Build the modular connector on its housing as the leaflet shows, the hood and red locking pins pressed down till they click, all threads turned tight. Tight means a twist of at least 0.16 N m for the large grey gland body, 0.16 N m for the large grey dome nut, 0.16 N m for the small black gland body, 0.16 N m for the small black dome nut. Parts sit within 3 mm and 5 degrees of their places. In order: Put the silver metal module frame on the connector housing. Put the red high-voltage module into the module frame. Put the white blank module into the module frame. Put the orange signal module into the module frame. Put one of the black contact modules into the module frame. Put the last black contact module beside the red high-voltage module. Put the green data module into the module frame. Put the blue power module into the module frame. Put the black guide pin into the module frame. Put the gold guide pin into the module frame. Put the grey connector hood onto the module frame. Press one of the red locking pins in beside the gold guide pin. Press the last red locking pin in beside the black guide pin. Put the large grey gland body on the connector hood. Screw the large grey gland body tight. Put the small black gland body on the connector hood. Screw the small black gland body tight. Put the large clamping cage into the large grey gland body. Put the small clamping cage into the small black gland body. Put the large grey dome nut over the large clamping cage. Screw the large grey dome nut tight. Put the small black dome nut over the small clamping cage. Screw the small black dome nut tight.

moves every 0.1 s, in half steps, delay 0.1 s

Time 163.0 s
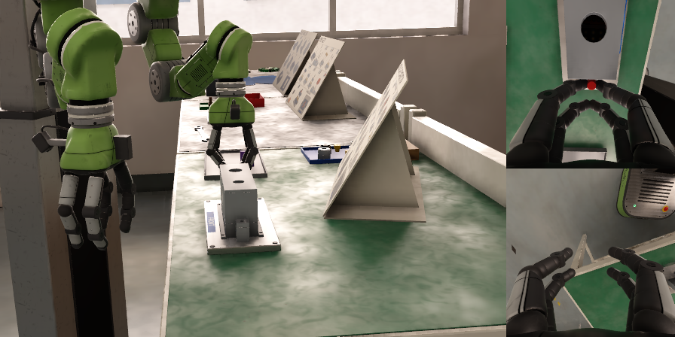C514 R445574469500600501527499596052t518466647i518534646m482534647r482467646e421529540 L488582579500599489400499491008t518513646i518489646m482494646r482504646e452544649

L498508503
L499498502
hold
hold
hold
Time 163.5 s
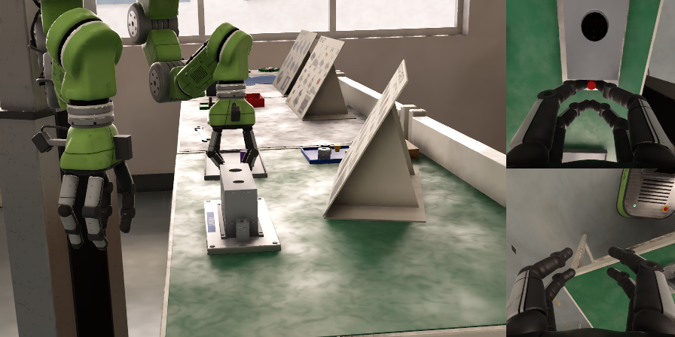C514 R445574469500600501527499596052t518466647i518534646m482534647r482467646e421529540 L488583579500599489400499491008t518513646i518489646m482494646r482504646e452544649

hold
hold
L498504503
L498512503
L498518503
